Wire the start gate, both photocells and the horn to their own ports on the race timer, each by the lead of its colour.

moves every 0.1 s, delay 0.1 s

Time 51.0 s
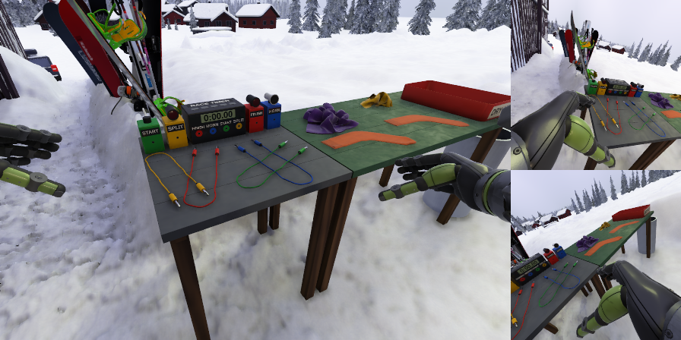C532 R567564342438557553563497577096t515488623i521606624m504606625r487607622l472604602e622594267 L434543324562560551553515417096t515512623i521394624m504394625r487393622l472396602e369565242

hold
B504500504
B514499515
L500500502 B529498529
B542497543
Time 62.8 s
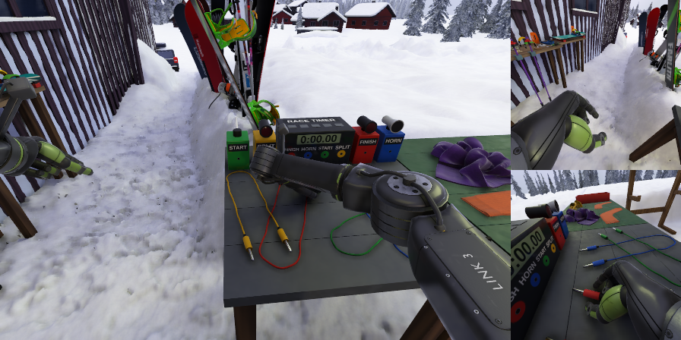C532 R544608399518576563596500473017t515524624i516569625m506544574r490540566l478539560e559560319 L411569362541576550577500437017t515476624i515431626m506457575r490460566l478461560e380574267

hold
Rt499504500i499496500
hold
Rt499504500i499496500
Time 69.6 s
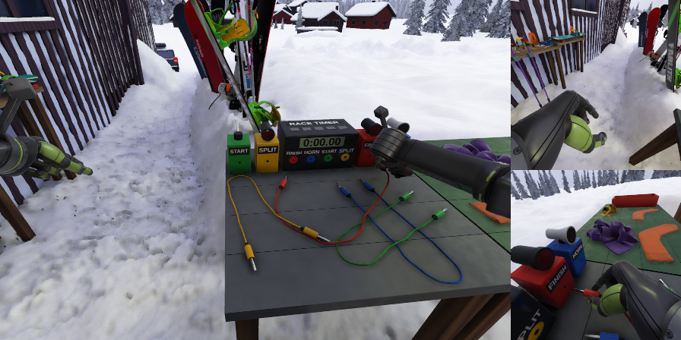C532 R601598409494577563600500509001t515537624i515561626m506545563r490543556l478541551e603554304 L411569362541577550577500437017t515476624i515431626m506457575r490460566l478461560e379574267

R499498507499500500500
R499498504
hold
hold
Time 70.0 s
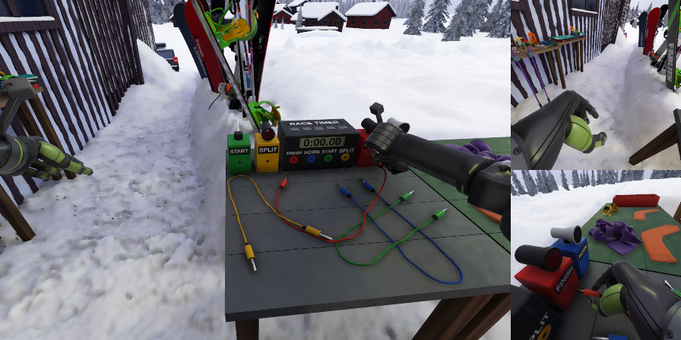C532 R601598412494579561600500509001t515537624i515561626m506545563r490543556l478541551e598554306 L411569362541577549577500437017t515476624i515431626m506457575r490460566l478461560e379574266

hold
R500499500
R500499501500501500500
R500499501
R500499501
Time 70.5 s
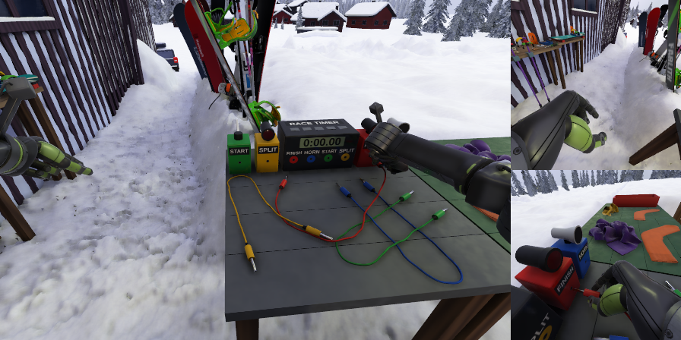C532 R601598413495579561600500508001t515537624i515561626m506545563r490543556l478541551e598554307 L411569362541577550577500437017t515476624i515431626m506457575r490460566l478461560e379574266

R500499501
R500499501
R500499502
R500499502
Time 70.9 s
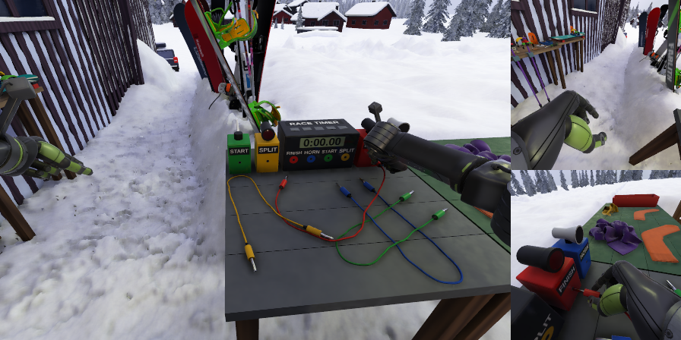C532 R601598414495579561600500508001t515537624i515561626m506545563r490543556l478541551e596555308 L411569362541577549577500437017t515476624i515431626m506457575r490460566l478461560e379574266

R499499502
R499499502
R500499502
R500499502
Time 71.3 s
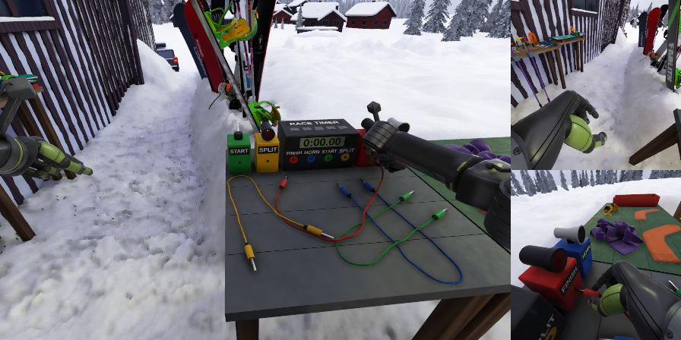C532 R600598415495579561600500508001t516537624i515561626m506545563r490543556l478541551e595555309 L411569362541577549577500437017t515476624i515431626m506457575r490460566l478461560e379574266

R500498502
R500498502
R500499502t500513495
R500499499t501514495i502485495
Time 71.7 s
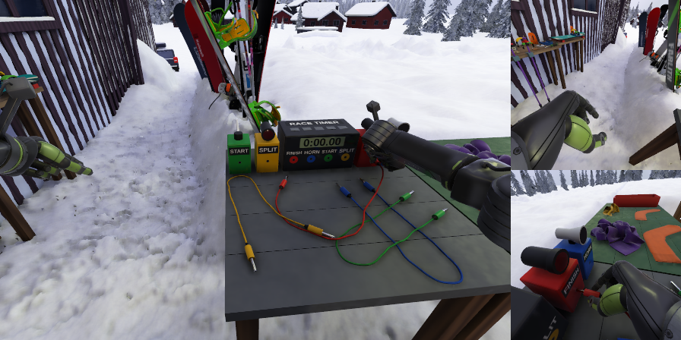C532 R600598416495579561600500508001t515537624i515561626m506545563r490543556l478541551e593555310 L411569362541577550577500437017t515476624i515431626m506457575r490460566l478461560e379574267

Rt502517494i503482494
hold
hold
hold
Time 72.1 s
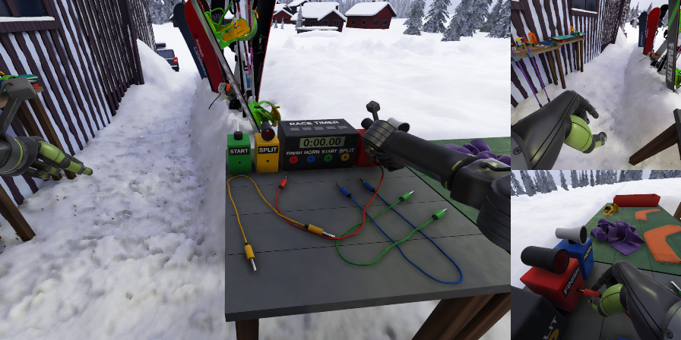C532 R600598416495579561600500508001t515537624i515561626m506545563r490543556l478541551e593555309 L411569362541577549577500437017t515476624i515431626m506457575r490460566l478461560e379574266

hold
Rt502516494i503483494
R499498500t501512496i502487496
R498498500
R498499501
Rt502514495i503485495
Rt502517493i503482493
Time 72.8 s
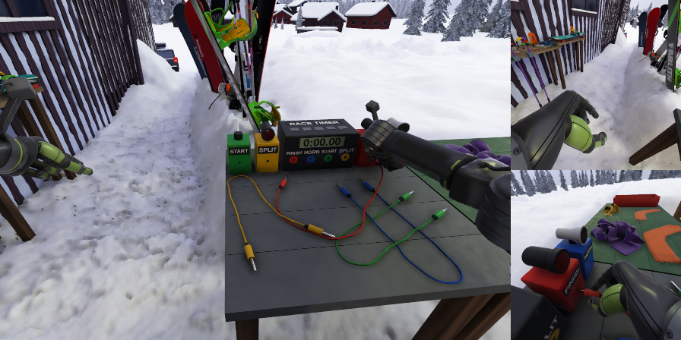C532 R600598417495579561600500508001t515537624i515561626m506545563r490543556l478541551e593555310 L411569362541577550577500437017t515476624i515431626m506457575r490460566l478461560e379574267

R499499501t503519492i504480492
R498499502t503521491i504478491
R498499503500499500500t503523490i504476490
R497498504t503524490i503474489
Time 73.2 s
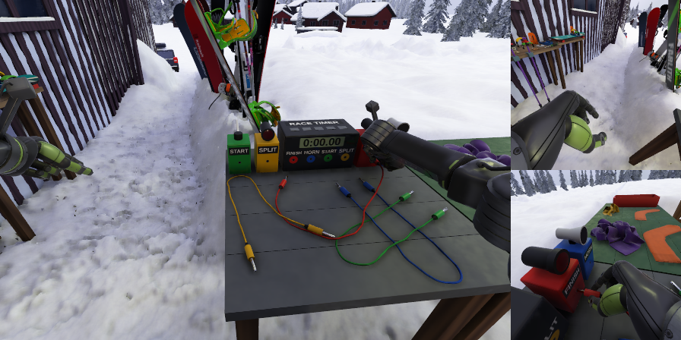C532 R600598417495579561600500507000t515538624i517561626m506545563r490543556l478541551e592555310 L411569362541577550577500437017t515476624i515431626m506457575r490460566l478461560e379574267

R496498505500499500500
R496499505t505524490
R497500505t507524490
hold
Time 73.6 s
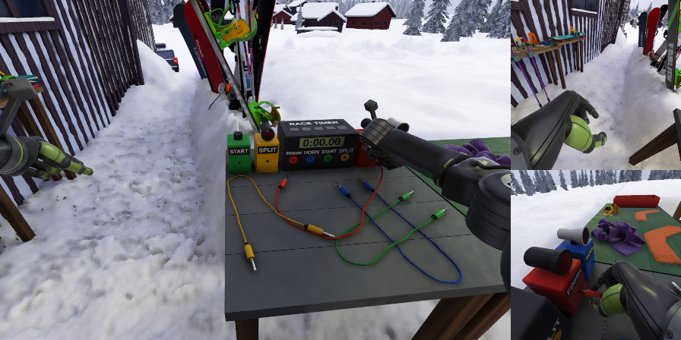C532 R600598418496579561600500508000t513538624i516560626m506545563r490543556l478541551e590556312 L411569363541577550577500437017t515476624i515431626m506457575r490460566l478461560e379575267

hold
hold
R498499500t503512496i502487496
Rt499500500i500499500
R498499499t500498500i500502500
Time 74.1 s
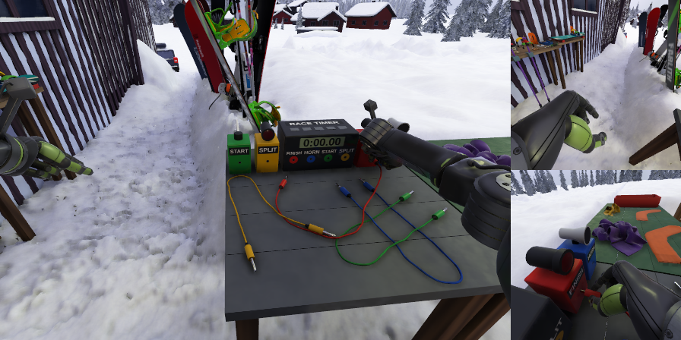C532 R600598419495579561600500508000t514538624i516561626m506545563r490543556l478541551e589556312 L411569362541577550577500437017t515476624i515431626m506457575r490460566l478461560e379574267

Rt500496500i499504500
R499499498t501493500i500504499m500500502r500499502l500499501
R500498495i499502499m500497504r500496504l501498505
R503499486i499501499m500500505r500499505l500499504
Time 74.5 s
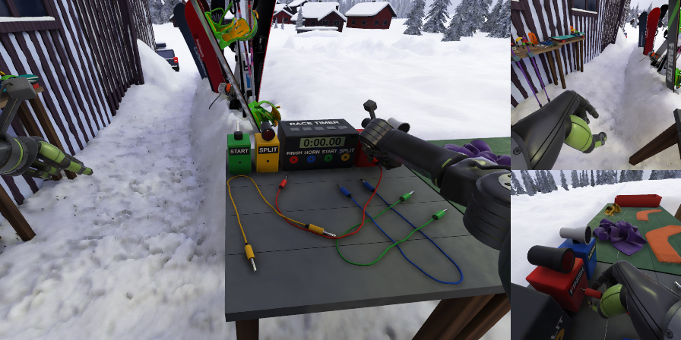C532 R600598419495579561600500508006t514534624i516566626m506545563r490543556l478541551e590556311 L411569362541577549577500437017t515476624i515431626m506457575r490460566l478461560e379574266

R506500479t501504501i500495500m500500510r500499509l501499507
R505500485t501504501i500495500
Rt501504500i500495500
Rt500505500i500494500
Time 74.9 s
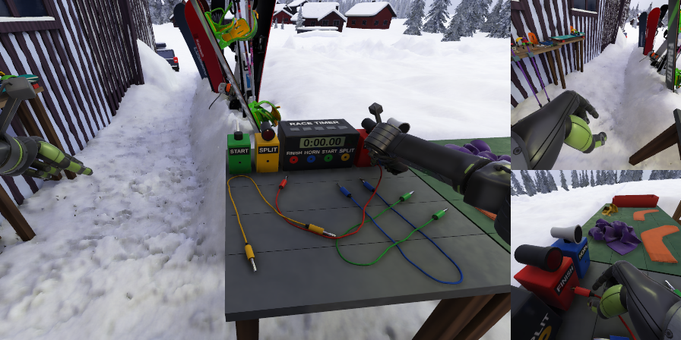C532 R601598413495579561600500508005t515533625i515564626m506544573r490541565l479539558e598555307 L411569362541577550577500437017t515476624i515431626m506457575r490460566l478461560e379574267

Rt500505500
Ri501494500
Rt500505500i501494500
R500498500t500502499i500497499
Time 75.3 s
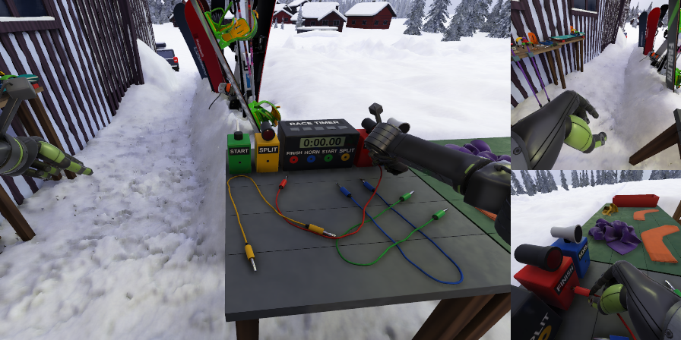C532 R601598413495579561600500508000t515538625i516558626m506544575r490541566l479539559e598555307 L411569362541577549577500437017t515476624i515431626m506457575r490460566l478461560e379574266

R500499502t501507497i501493497m500500499r500500499
R499499504t502513495i502487495m500500497r500500497l500500497
R499499505t502517494i503483494
R498499507i503483494m500500497r500500497l501500497
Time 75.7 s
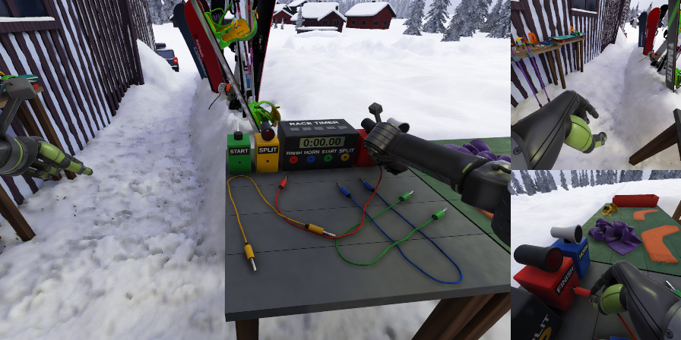C532 R601598414495579561600500508000t514539624i516556625m506544573r490541565l479539559e596555308 L411569362541577550577500437017t515476624i515431626m506457575r490460566l478461560e379574267

R497499508m500500497r500500497l501501498
R497500510t504515495i503485494m500500497l501501498
R497500511t503509497i501491497m500500497r500500497l500500498
R496500513t503508498i501493498m500500497l500501498
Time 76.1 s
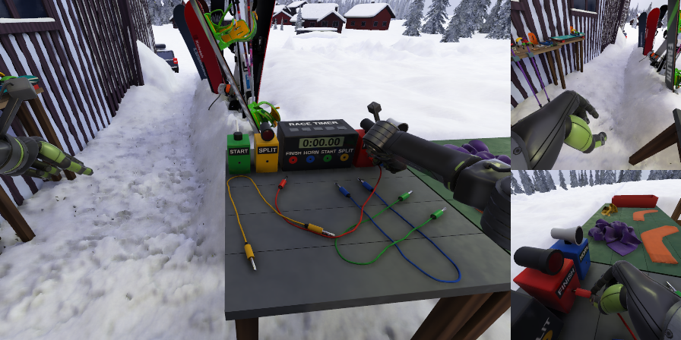C532 R602598416496580560600500507000t512540624i516555626m506544569r490541562l479540555e594555310 L411569363541576550577500437017t515476624i515431626m506457575r490460566l478461560e379575268

R495501514
R495503512m500499500r500501500l500500501
R497504506
R498505501
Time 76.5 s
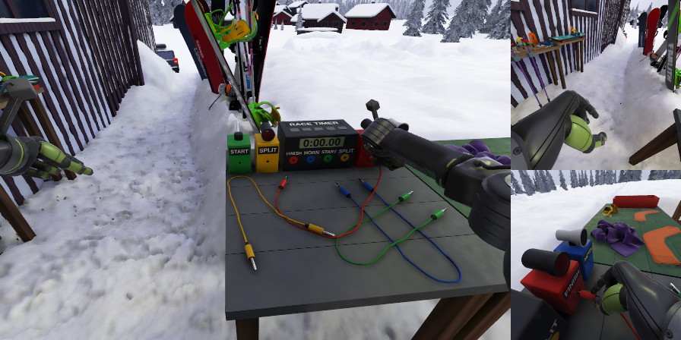C532 R601597418496579561600500507000t504540623i516556626m507544567r490541560l479541553e591555312 L411569363541576550577500437017t515476624i515431626m506457575r490460566l478461560e379575268

R499505497
R499504497
hold
R498504499
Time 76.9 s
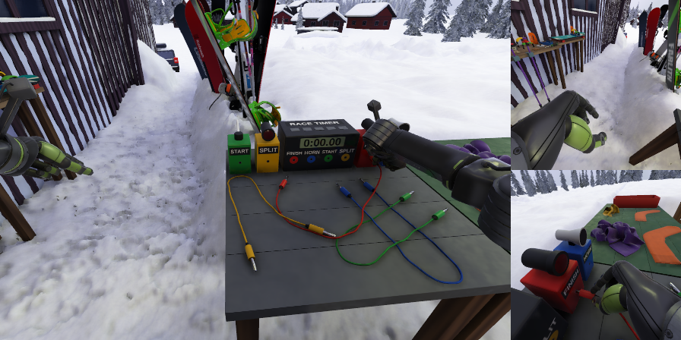C532 R601597416495579561600500508000t506540623i516556626m507543568r490541560l478540555e594555310 L411569363541577550577500437017t515476624i515431626m506457575r490460566l478461560e379575267

hold
Rt507507498i501492497m500501501r500500501
R499503499
R499502498
R500502498
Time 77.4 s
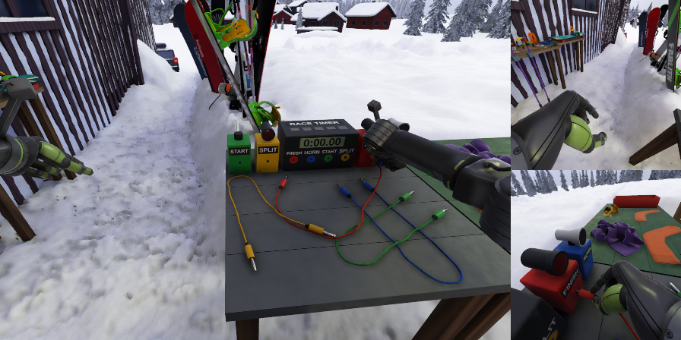C532 R601597416495579561600500508000t507540623i517556626m507544569r490541561l478540555e594555309 L411569363541577549577500437017t515476624i515431626m506457575r490460566l478461560e379575267

R500501498
Rt504507498
Rt503505499i501494498
Rt500501500i500498500
Rt499498500i500501500
Rt500496500i500503500
Rt500494500i499505499
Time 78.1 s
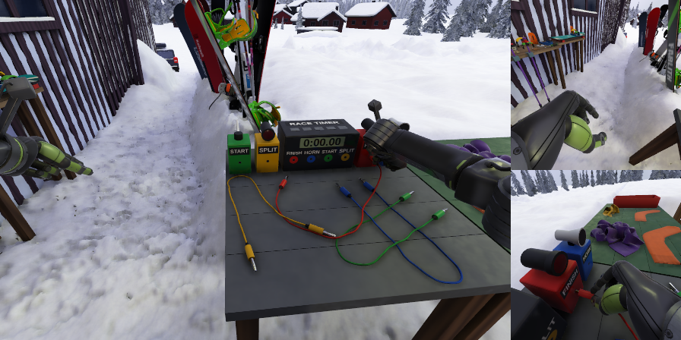C532 R601597416495579561600500508000t508540623i517556626m507544569r490541561l478540555e595555309 L411569362541577550577500437017t515476624i515431626m506457575r490460566l478461560e379574267

Rt503487500i498511499m500500503r500500502l500500502
Rt505489501i498512499m500499503l500499503
Rt505494501i499508500m500499504
Ri500501501m500500502r500500502l501499502
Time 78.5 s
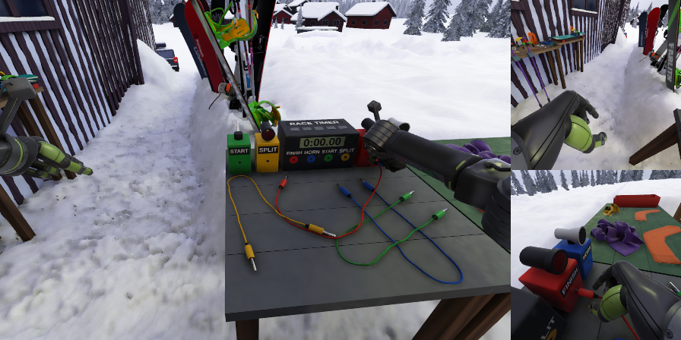C532 R601598416495579561600500508012t512528624i515567625m507544571r490541563l478539557e594555309 L411569362541577549577500437017t515476624i515431626m506457575r490460566l478461560e379574266

Rt502501500m500500502
Ri500497500r500500502l500500502
Rt501500500l500500501
Rr500499501
R500500498
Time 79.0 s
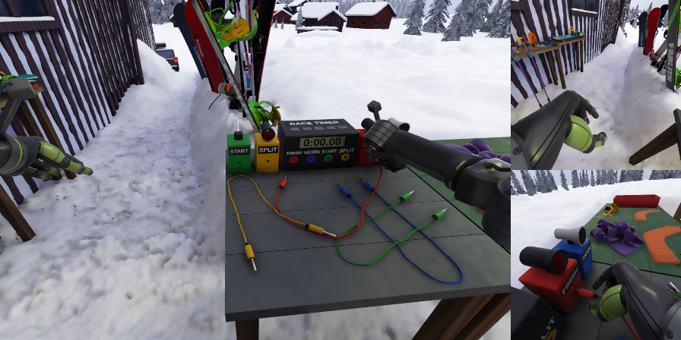C532 R601598416495579561600500508011t515528624i515566625m507543574r490541565l479539559e594555309 L411569362541577550577500437017t515476624i515431626m506457575r490460566l478461560e379574266

R501502495r500499501
R502504491t500504500i500496500
R502503493
R501501498t500504500i500495500
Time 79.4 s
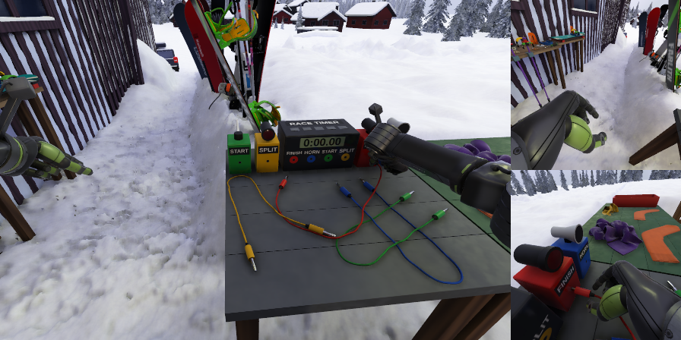C532 R601599413495579561600500508009t515530624i515564625m507543574r490540566l479539559e597555308 L411569362541577549577500437017t515476624i515431626m506457575r490460566l478461560e379574266

Rt500504500i500495500
Rt500504500i501495500
Rt500504500i501495500
R500498499t500504500i501495500
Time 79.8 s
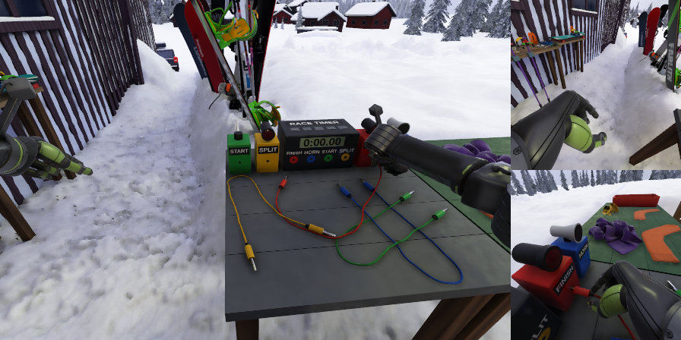C532 R602599414495579561600500508001t515534624i516558625m507543574r490540566l479539559e597555307 L411569362541577549577500437017t515476624i515431626m506457575r490460566l478461560e379574266

R500498501t500504500i500495500
R499498502t500502500
R499499504t501505498i501494498r500500499
R498500506t502511496i502489495m500500497r500500497l500501498
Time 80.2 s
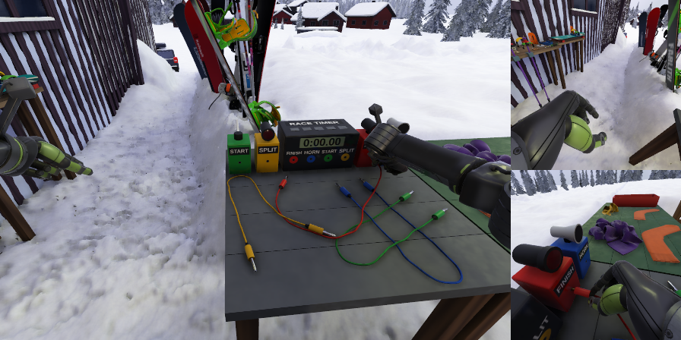C532 R602599414495579561600500508000t514536625i516555626m507543574r490540566l479539559e596555308 L411569362541577550577500437017t515476624i515431626m506457575r490460566l478461560e379574267

R498499508t503516494i503485493l501500497
R497499510t503517494i503484493m500500497r500500497l501501497
R496499512i503484494m500500497r500500497l501501498
R496499513m500500497l500500498
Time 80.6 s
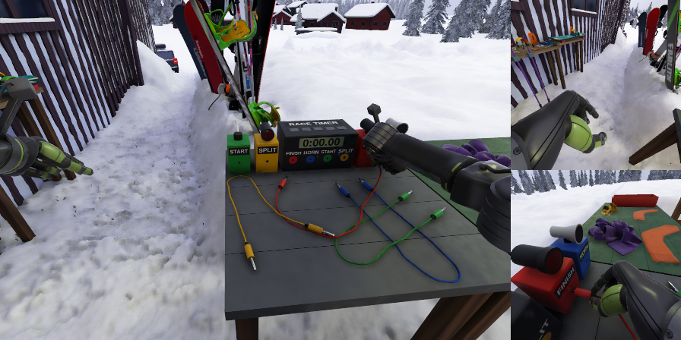C532 R602599416496580560600500507000t512537624i516554625m507543571r491540563l479540556e593556311 L411569363541576550577500437017t515476624i515431626m506457575r490460566l478461560e379575268

R496499513m500500497r500500497l500500498
hold
R497501504m500500497r499500497l500501498
R497500497
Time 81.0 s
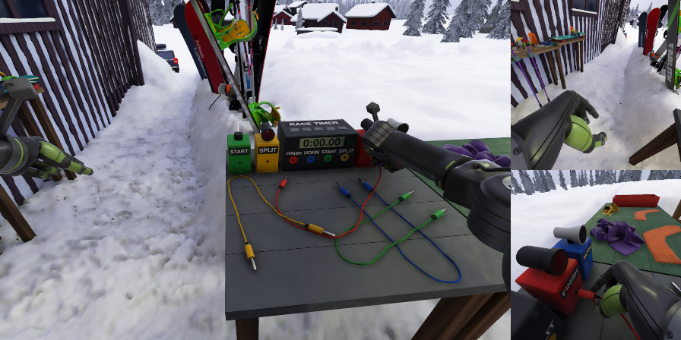C532 R602599418496580560600500507000t505537623i517556626m507544567r491540560l479540554e591556312 L411569363541576550577500437017t515476624i515431626m506457575r490460566l478461560e379575267

R497500497
R498500499m500501498r500501498l500501498
hold
hold
R498499499m500501498r500502499
